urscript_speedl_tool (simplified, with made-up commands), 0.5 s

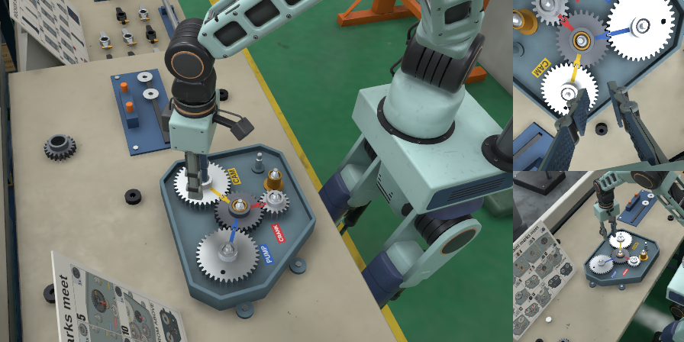R -57 699 576, 1 100 0, -14 0 -99, 31. Base. Camera 828, 5 75 65, 100 -7 0

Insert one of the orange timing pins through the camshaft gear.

speedl(in_tool([-0.148, -0.185, 0.003, 0.00, 0.00, 0.17]), a=5)
rq_move(197)
set_base([0.000, 0.000, 0.000])
